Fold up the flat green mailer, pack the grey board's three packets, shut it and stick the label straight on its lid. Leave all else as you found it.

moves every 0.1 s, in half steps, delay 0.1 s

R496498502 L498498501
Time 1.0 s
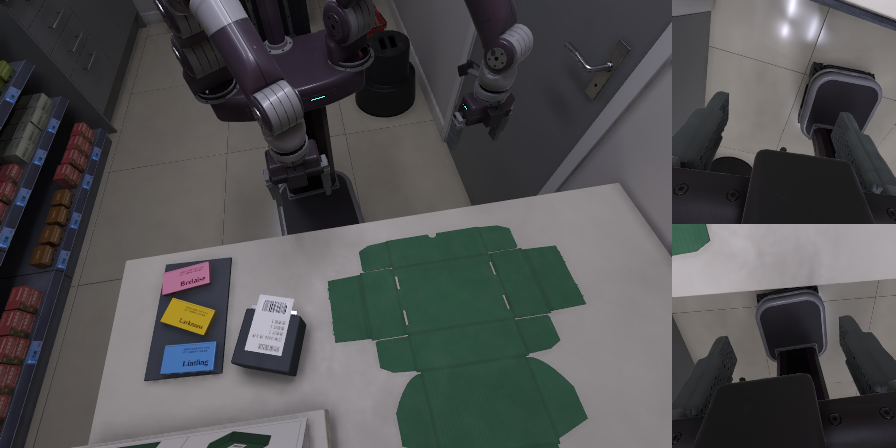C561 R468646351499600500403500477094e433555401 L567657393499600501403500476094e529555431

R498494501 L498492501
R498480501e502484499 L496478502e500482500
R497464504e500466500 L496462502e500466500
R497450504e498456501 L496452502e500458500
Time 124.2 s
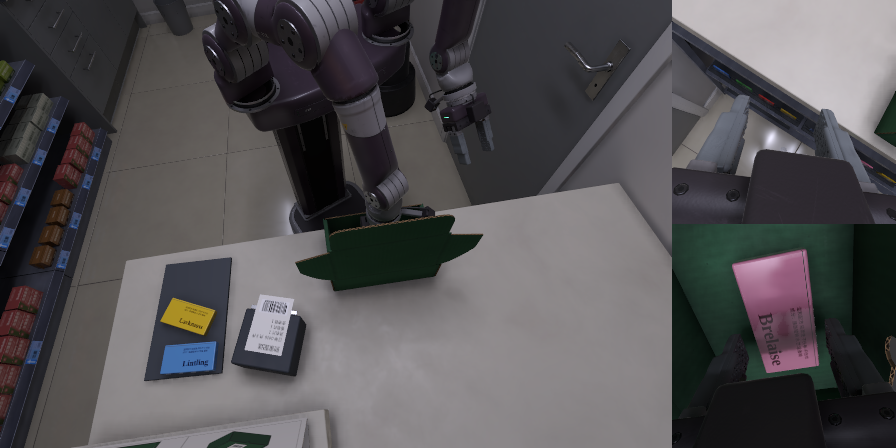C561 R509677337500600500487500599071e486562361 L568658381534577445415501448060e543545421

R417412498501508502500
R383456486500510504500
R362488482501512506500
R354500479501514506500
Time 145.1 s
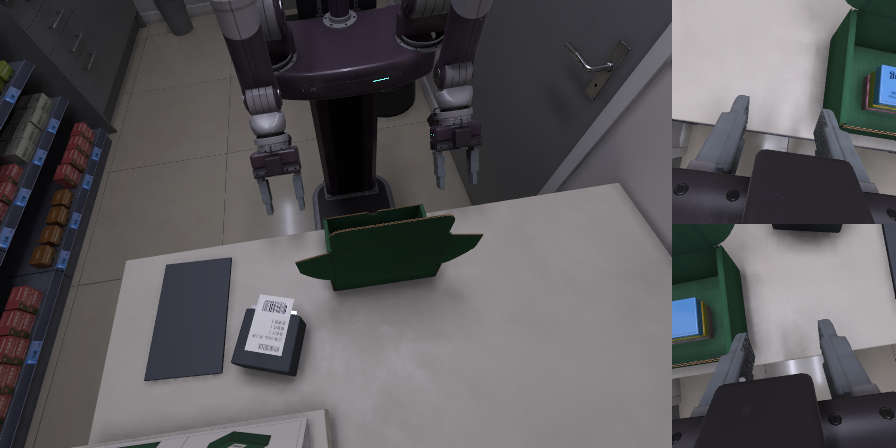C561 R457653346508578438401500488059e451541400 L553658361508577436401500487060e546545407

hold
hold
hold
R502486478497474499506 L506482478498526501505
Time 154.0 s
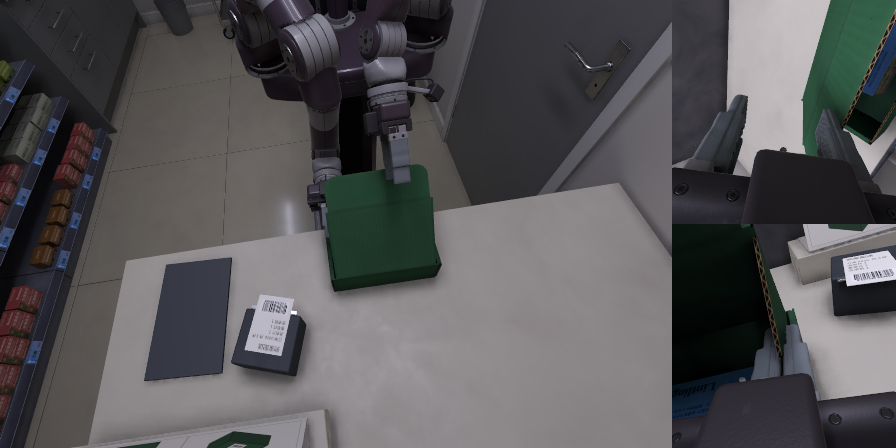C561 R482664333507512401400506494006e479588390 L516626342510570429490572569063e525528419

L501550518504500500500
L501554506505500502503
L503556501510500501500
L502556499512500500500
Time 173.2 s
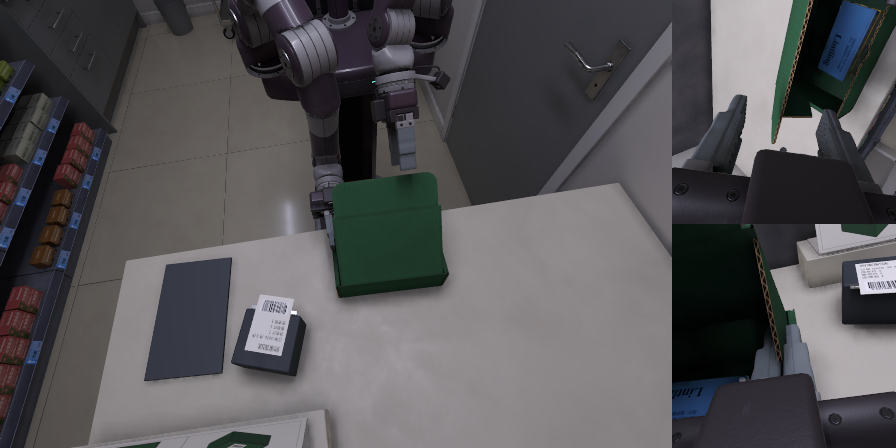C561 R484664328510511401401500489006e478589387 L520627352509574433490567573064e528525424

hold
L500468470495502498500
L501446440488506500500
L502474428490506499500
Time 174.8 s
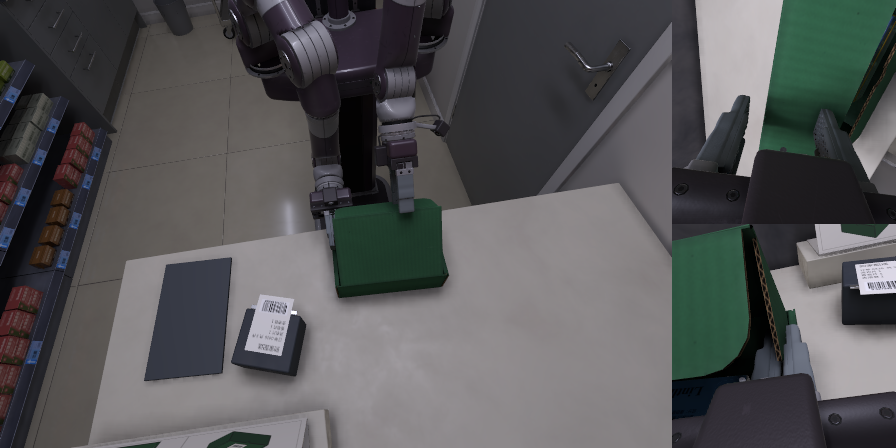C561 R484664328510511401401500490006e478590387 L520646339507575434493566575051e524538405

L503528485500500500494
L502524487
L501522490
L502516495
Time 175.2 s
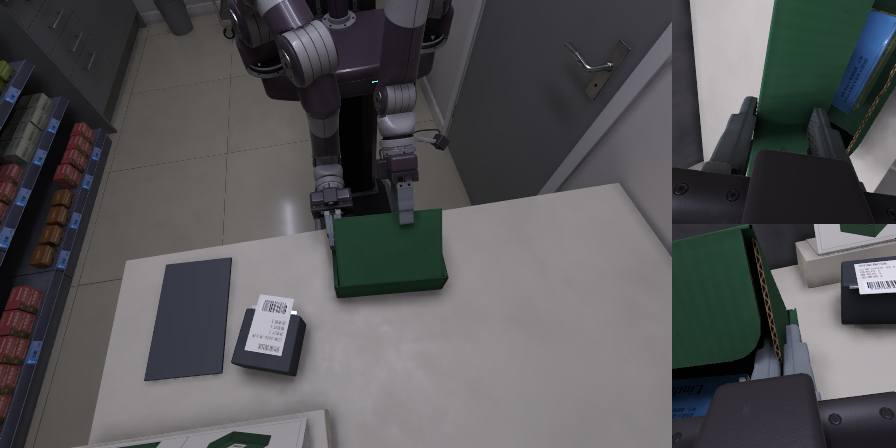C561 R484665328510511401400499490006e478589387 L520650336507574434492567574047e524543400

L502510499504500500500
hold
hold
R497498504500500500518 L502506499
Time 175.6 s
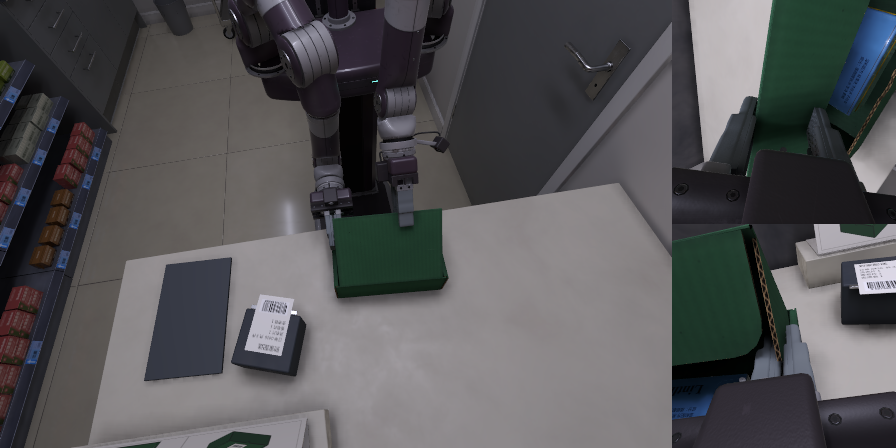C561 R484665328510511401400499490006e478590387 L520651335507575434493566574047e524544399

R495498503 L502504499
hold
R498496505 L501496502
R498496522
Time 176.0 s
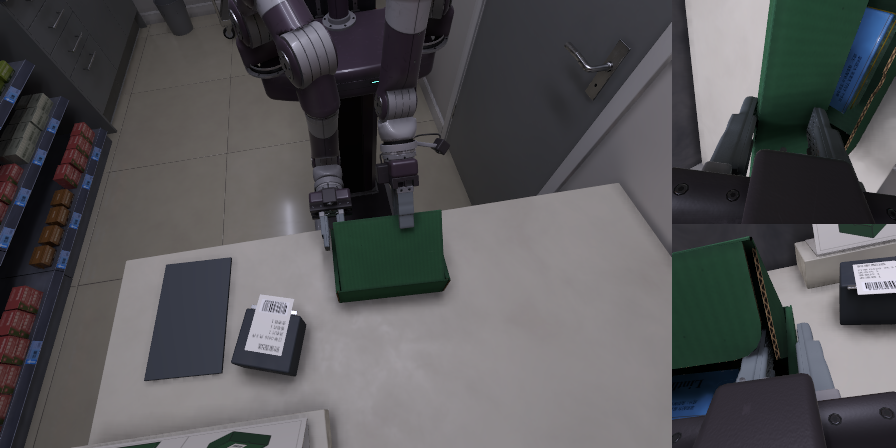C561 R483665328510511401400499490024e478590387 L520652335507576435493565575046e524544399

R497494540
R495490562
R493490575
R494492569
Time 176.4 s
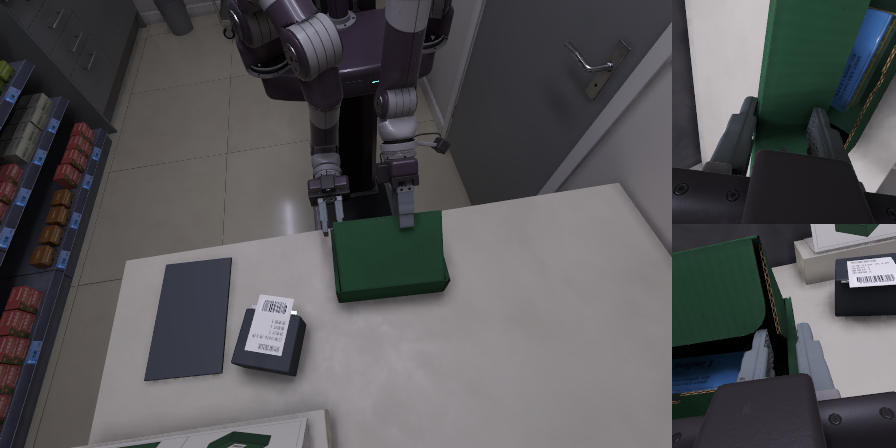C561 R482663339510512401400499490024e480588390 L520652335507576435493565575046e524544399

R495494553
R497496531
hold
hold
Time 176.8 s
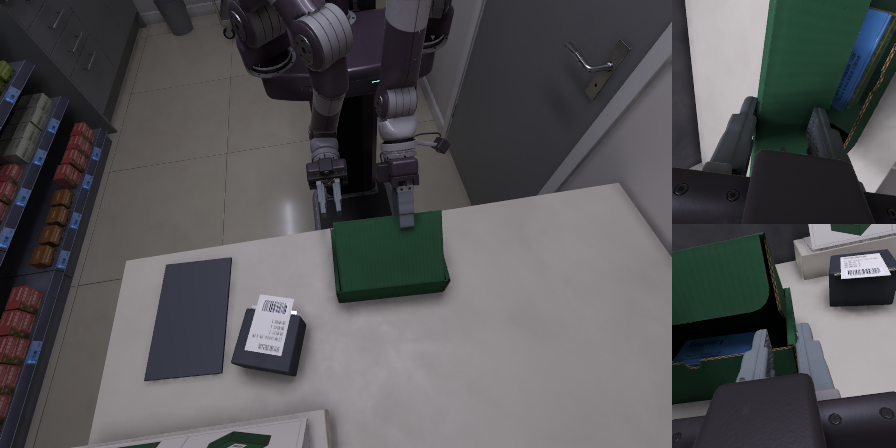C561 R481662348510511401401499490024e484588397 L521652335507576435493565575046e524544399

R500498500
hold
R492496502 L499500503498500501500
R452492499 L499502503496502500500
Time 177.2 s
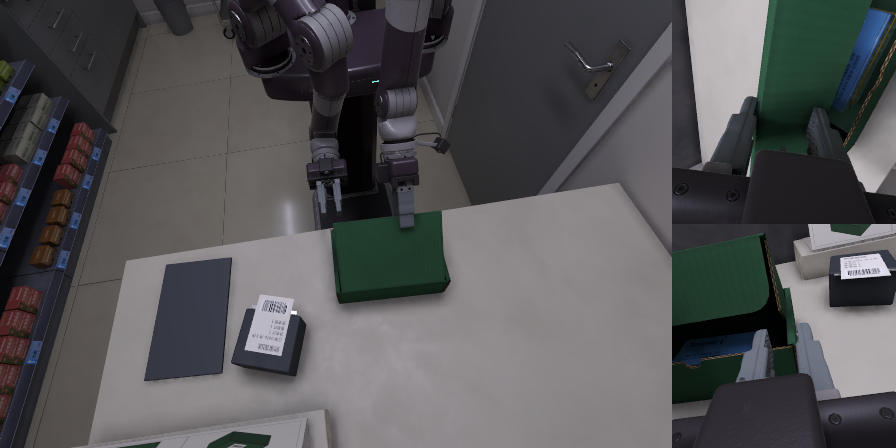C561 R481662348510511401400499490024e485589397 L521652335507576435493565575046e524544399

R411488492501498502500 L500506504490502499500
R411490478503498519500 L499516510483500498500
R433496466506496540503 L496524514476500497500
R461500453509494554500 L497528515471500497500
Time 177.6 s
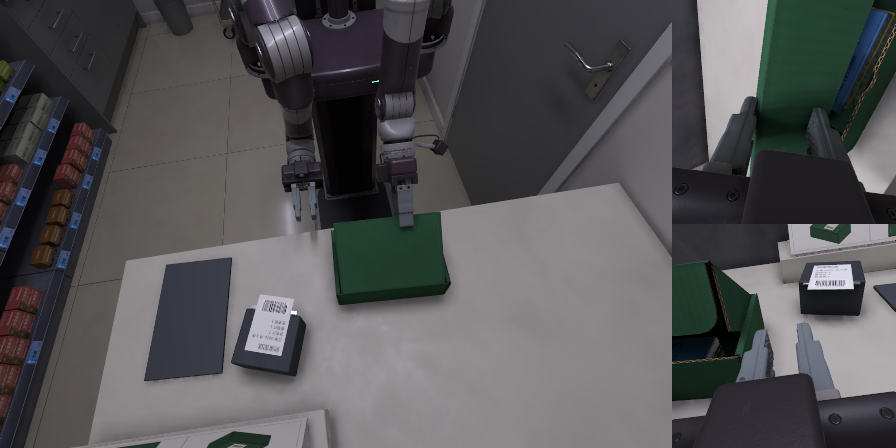C561 R465661344510514402401489489024e468587387 L520654336507569428494572569046e523546398

R477502446510494565500 L499528514471500497500
R485502444512494568500 L500528513474500498500
R485502444513494570503 L500526513481500499508
R484502445513494570500 L500516513513500502500
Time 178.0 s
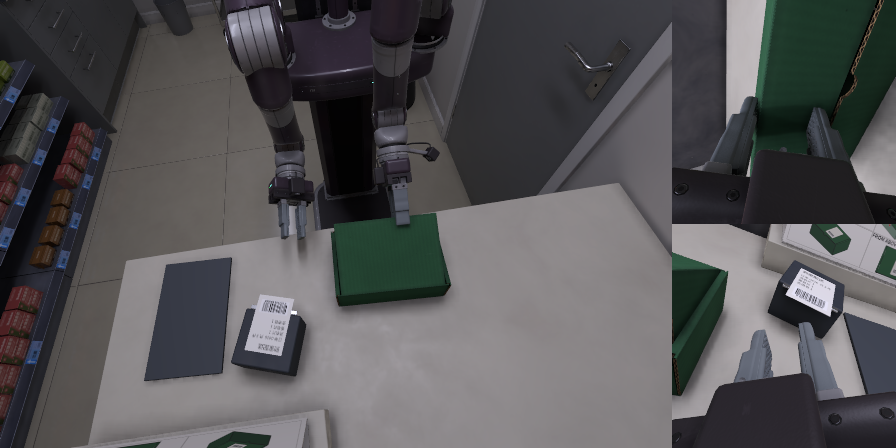C561 R460661334506524403415451482027e459579382 L520660339508555417495583555046e517559392

R483502443513494570500 L501510518545500503517
R484500445512494568500 L500508525555500504500
R484498445512494568504 L498506526550500504500
R484500445513494570500 L499502519531500503500
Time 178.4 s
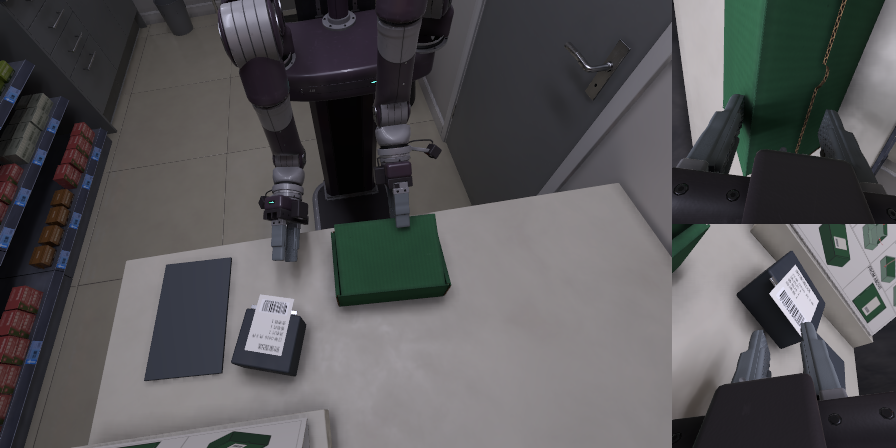C561 R456662320495534406453416472030e459574380 L520663342506573432493569572068e520553394

R484500450510496565500 L499500507
R491498471508498539500
hold
R501496502
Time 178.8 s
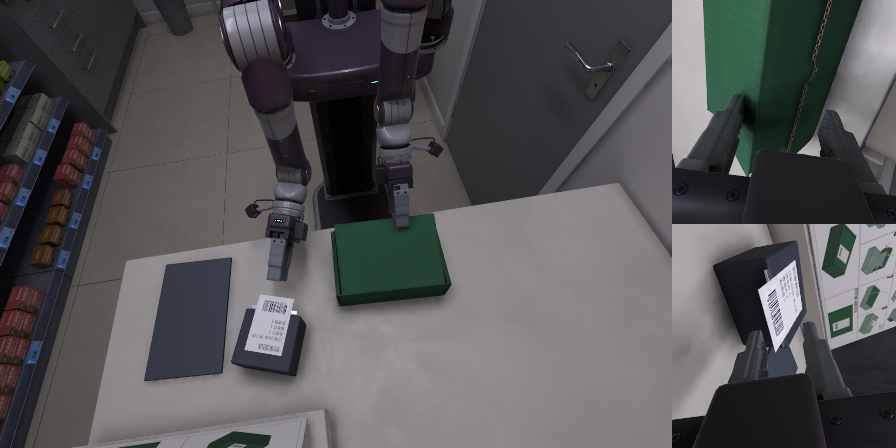C561 R453663310483537408495407464034e460574377 L520663344505581442493558581068e522549396

hold
R501498502498500501500 L500502504501500502508
L500516509
R501498502500500500500 L499530514500500500500
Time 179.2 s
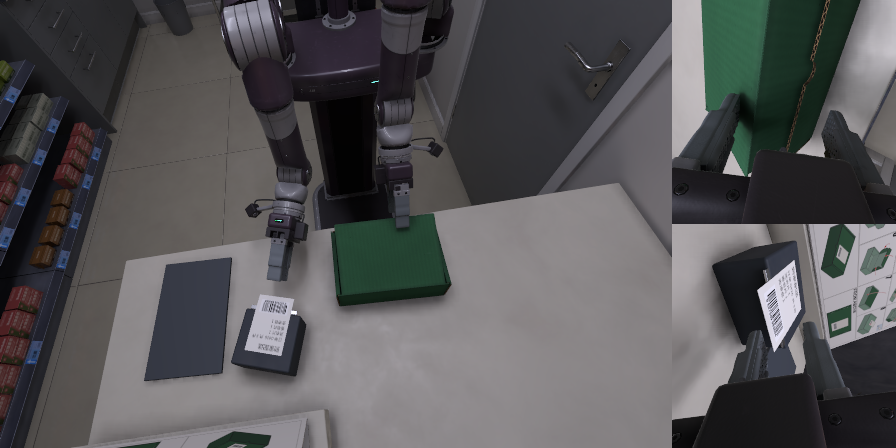C561 R453663310483536408495407464034e460574377 L520664345505582442492558581076e522549395

L498536513495500498500
L500536509490502499500
L501536506488500500500
L500534504490500499500
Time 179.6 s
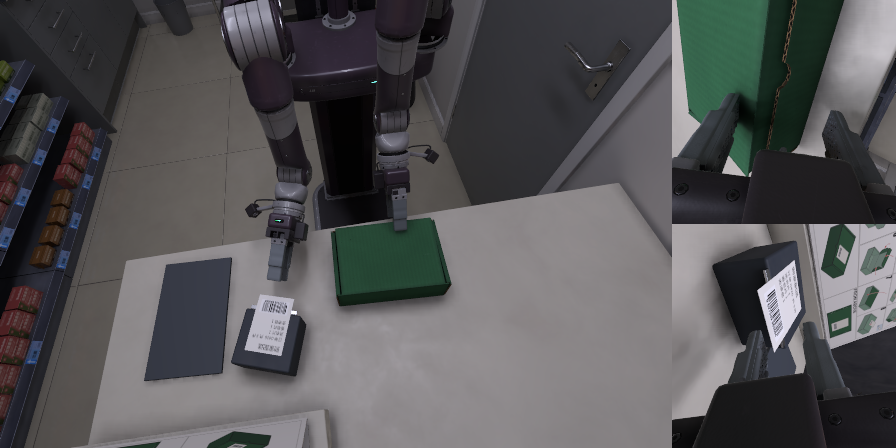C561 R453662310483536408495407464034e460574377 L519672347505579438493562578076e519557392

L501524502
L501516502498500501500
L501508502
L502502504
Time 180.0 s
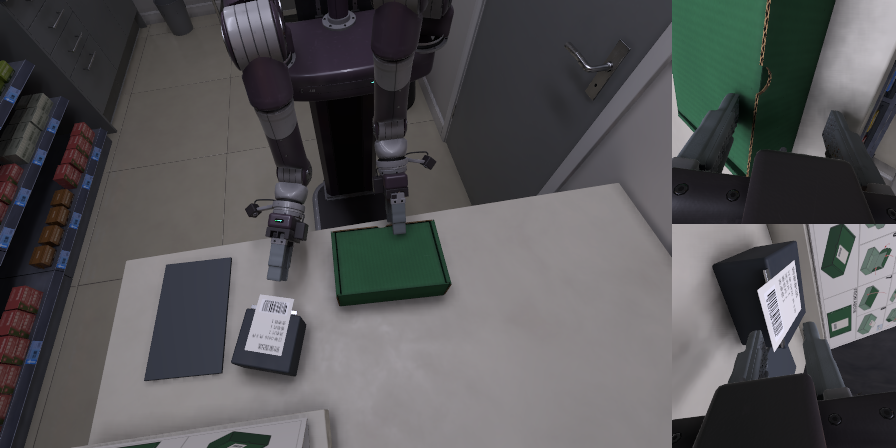C561 R453662310483536408495407464034e460574377 L519677347506576435493565575077e517564389

L502484504
L503460501502500499488
L507428487
L514410472500500500468
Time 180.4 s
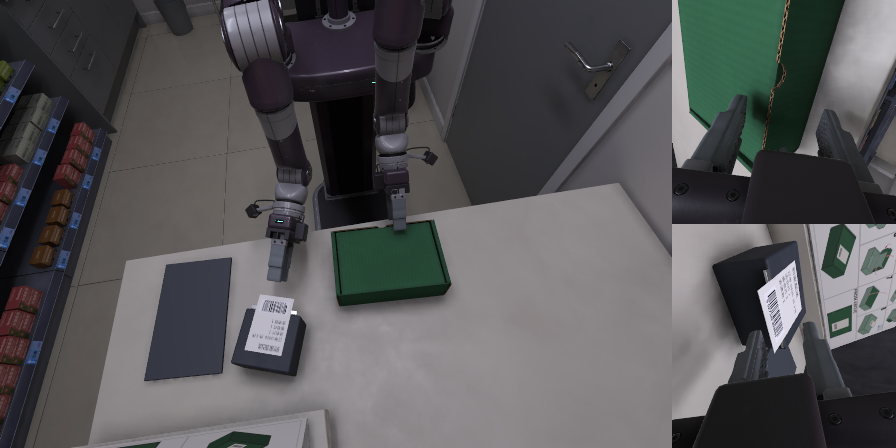C561 R453663309483536408495407464034e460574377 L520671346506576436494565576065e518560391

L527416444498500501500
L537430421496500500465
L540436410
L536440416497498499500
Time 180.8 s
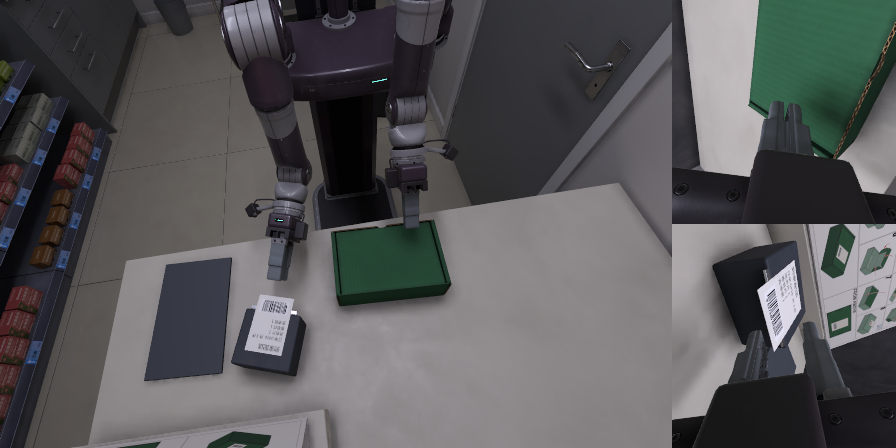C561 R453662310483536408495407464034e460574377 L526654332505575434494566575000e527547396

L523460451
L508486489497500499500
L499496503
hold
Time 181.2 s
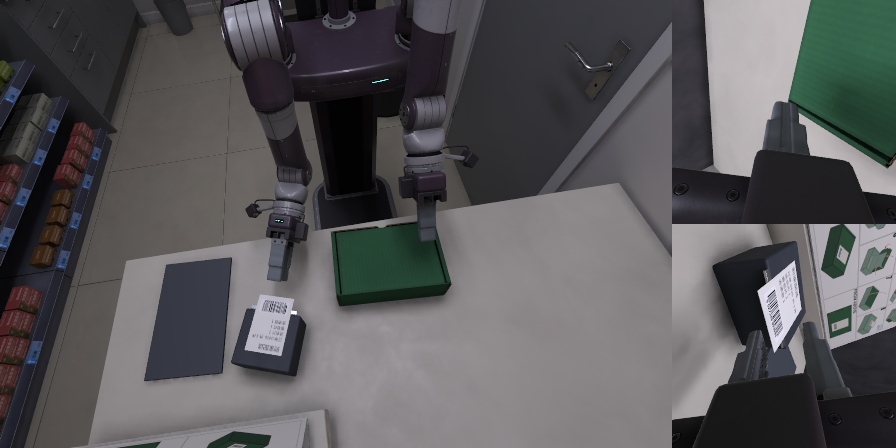C561 R453663310483536408495407464034e460574377 L530648323506574433493567574000e531544396

R500502500496500500497
R497512495481500503500
R494522489465500508500
R492526486458500507500
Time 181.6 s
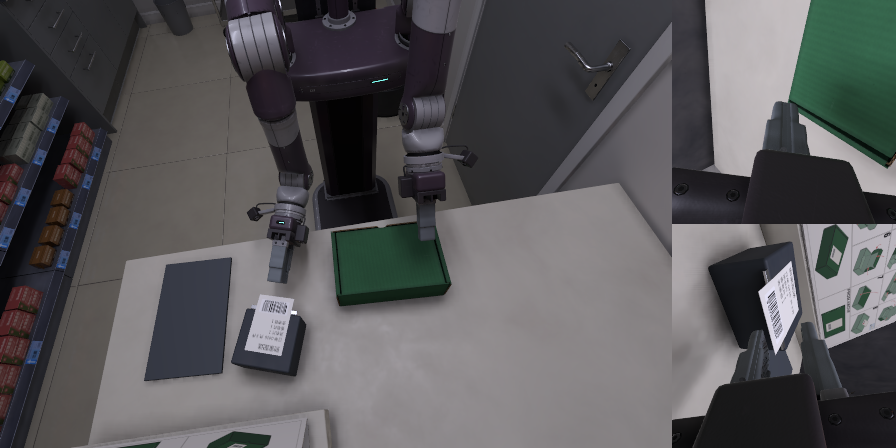C561 R453664309483531406496405470031e461578376 L530648323506574433494567574000e531544396

R494524485458498507500
R493516479472498506500
R494508472486500503500
R493502474494500501500
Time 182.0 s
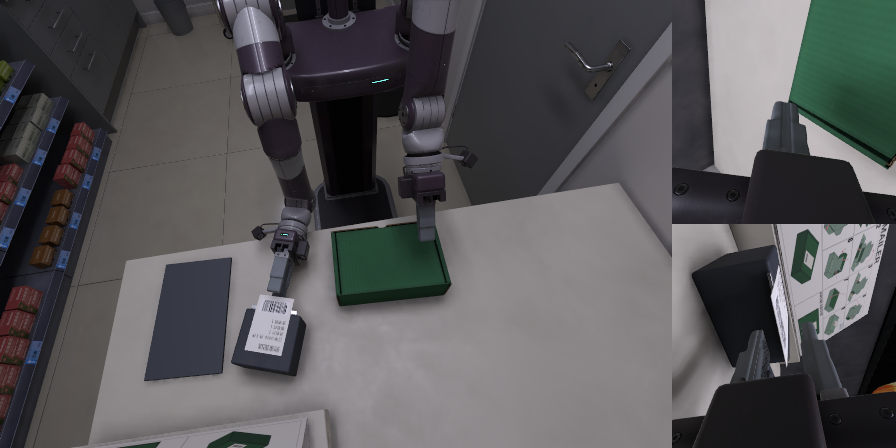C561 R451669303483503402501400497031e460599373 L530648323506574433494567574000e531544396

R496498484497500499487
R498498492 L501498502
hold
R501498502
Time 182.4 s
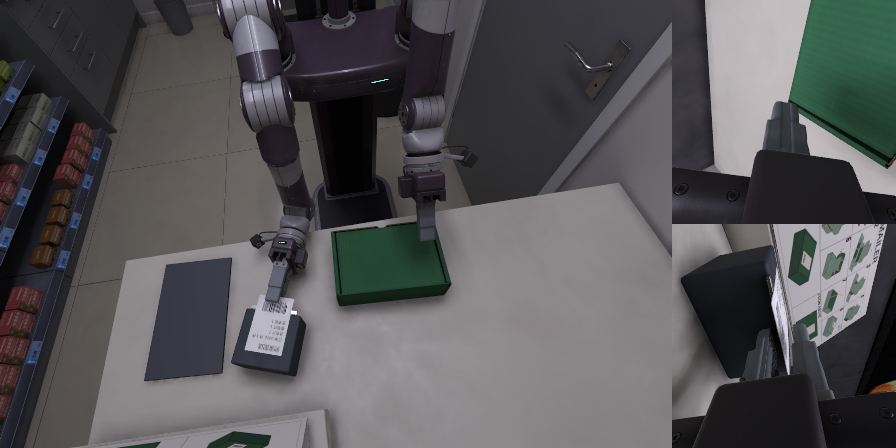C561 R450670300482501402501400499018e458602372 L530648323506574433494567574000e531544396

R501498502498500501482
R501498502
hold
hold
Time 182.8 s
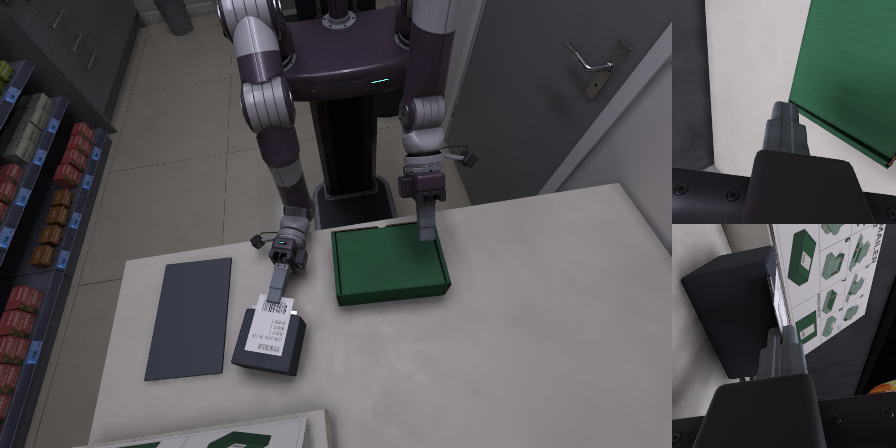C561 R450670300482500402501400500000e458603372 L530648323506574433494567574000e531544396

hold
hold
R502488504
R501476506503500501500
R501466511504498500500
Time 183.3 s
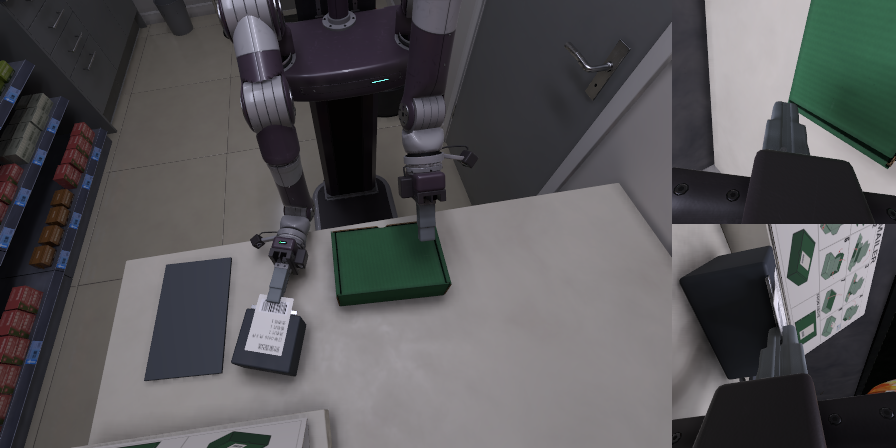C561 R450669300482500402501400500000e459602372 L530648323506574433494567574000e531544396

R503456514506500499500
R505450518509500500500
R511454524509500500500
R541470533504496500500
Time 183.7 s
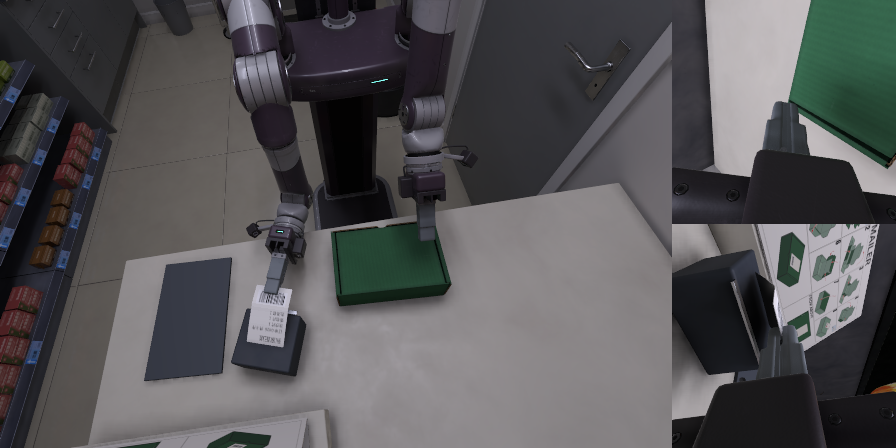C561 R451661302483504402500400495000e459590374 L530648323506574433494567574000e531544396

R572490540502492499500
R588498545502490499500
R589498547500490500500
R590500549500490500500
